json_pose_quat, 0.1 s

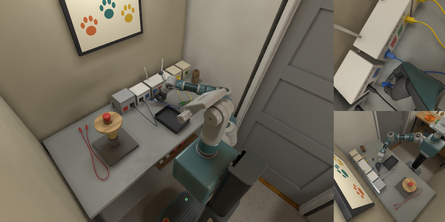R 654 -243 56, 41 71 -57, 24 -68 -69, 0, tips 15 35 124, 17 56 125, 6 45 63, -10 42 56, -22 42 51. Base. Camera -103 376 961, 48 -49 -73, -70 -72 2
{"arm": {"position": [0.654, -0.243, 0.056], "rotation": [0.396, -0.885, -0.024, -0.245], "gripper": 0.000, "thumb": [0.015, 0.035, 0.124], "index": [0.017, 0.056, 0.125], "middle": [0.006, 0.045, 0.063], "ring": [-0.010, 0.042, 0.056], "little": [-0.022, 0.042, 0.051]}, "base": [0.000, 0.000, 0.000]}

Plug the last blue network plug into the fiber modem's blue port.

{"arm": {"position": [0.657, -0.245, 0.057], "rotation": [0.455, -0.860, 0.024, -0.230], "thumb": [0.017, 0.058, 0.114], "index": [0.020, 0.034, 0.115]}}
